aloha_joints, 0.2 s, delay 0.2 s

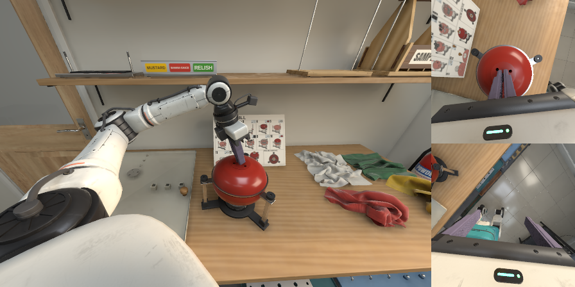R joints 153 36 -112 100 -39 100 -120, 336 -161 1258, 0 0 -100, 0 -100 0, 128. L joints 87 73 -67 114 90 -91 25, 466 334 1081, 33 -10 -94, -27 -96 0, 5. Torso joints 394. Base. Head 50 30. Camera 129 69 1388, 56 66 -50, 77 -64 0
[1.527, 1.276, -1.162, 1.989, 1.563, -1.593, 0.431, 0.04, 2.664, 0.624, -1.947, 1.754, -0.679, 1.749, -2.102, 1.00, 0.394, 0.000, 0.000, 0.000, 0.873, 0.522]

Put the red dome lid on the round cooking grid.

[1.515, 1.284, -1.166, 2.000, 1.555, -1.580, 0.433, 0.16, 2.664, 0.624, -1.947, 1.755, -0.679, 1.749, -2.102, 1.00, 0.394, 0.000, 0.000, 0.000, 0.872, 0.522]
